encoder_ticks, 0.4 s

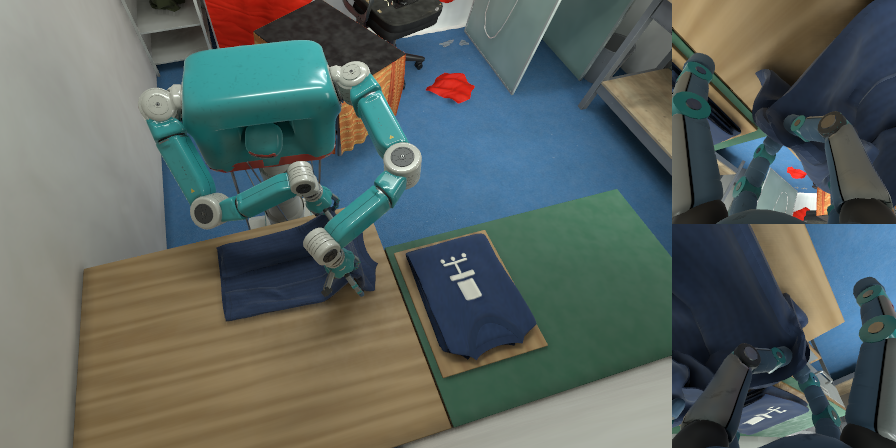R joints 59 -5 -55 95 -127 97 166, 298 152 120, -3 34 -94, -27 90 34, 0, tips 0 0 119, 75 0 122, 0 14 119, -75 0 122. L joints 85 32 -82 77 -97 99 -14, 508 176 121, -3 35 -93, 25 -90 -35, 2, tips 0 9 121, 75 0 122, 0 -7 119, -75 0 122. Torso joints 434. Base. Camera 925 61 1132, -50 9 -86, 18 98 0
2718,1995,1426,3132,607,3151,3931,0,0,0,119,75,0,122,0,14,119,-75,0,122,3016,2417,1111,2929,940,3169,1894,2,0,9,121,75,0,122,0,-7,119,-75,0,122,434,0,0,2048

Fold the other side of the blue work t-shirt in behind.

2669,2047,1419,3192,603,3131,3919,0,0,23,98,76,0,121,0,-19,92,-75,0,122,3020,2345,1095,2854,929,3172,1892,0,0,-16,100,75,0,122,0,26,88,-75,0,122,434,0,0,2048
